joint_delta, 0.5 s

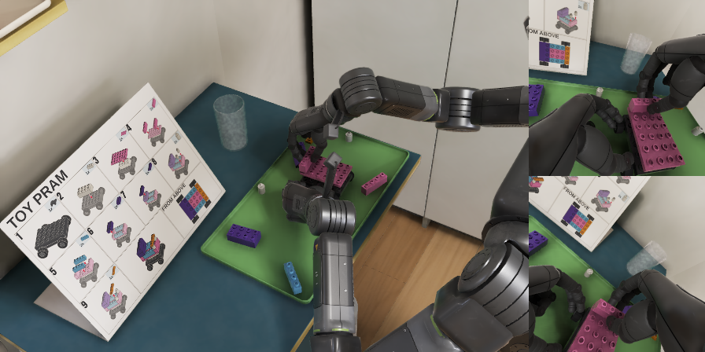R joints 56 17 -47 106 27 -99 45, 517 -48 86, 1 1 -100, 99 15 2, 10, tips 15 34 124, 24 59 125, 6 60 125, -10 43 56, -22 42 51. L joints 34 28 -46 118 25 -63 92, 473 -1 40, 10 -76 -64, -97 -21 11, 47, tips 16 -15 125, 24 -77 125, 6 -76 125, -10 -40 66, -21 -39 59. Torso joints 264. Base. Camera -26 767 1034, 44 -54 -71, -82 -57 -8

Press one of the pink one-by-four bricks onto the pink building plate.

R485504495526464497534490t502514495i498492497m500491497r500500500l501500500 L498499497499493500500495t494495500i500502500m500500500r500500500l500500500 B500500500
